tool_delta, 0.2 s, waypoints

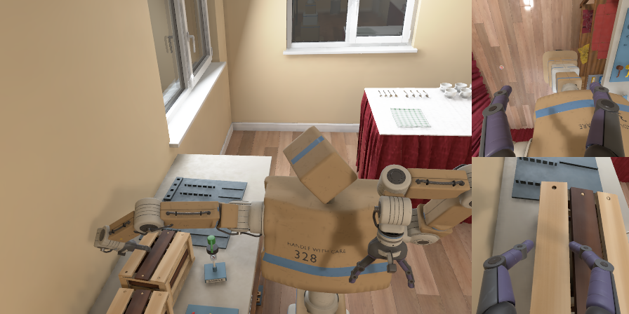R -460 1109 1195, 25 78 57, 96 -13 -24, 58, tips 0 -36 146, 0 38 146. L 336 832 736, 0 100 0, -99 0 17, 126, tips 0 75 146, 0 -74 147. Base. Camera 1271, -3 50 86, 100 6 0

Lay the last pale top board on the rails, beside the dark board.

R512516485501500500508t500495500i500503500 L500500500500500500500 B501500500
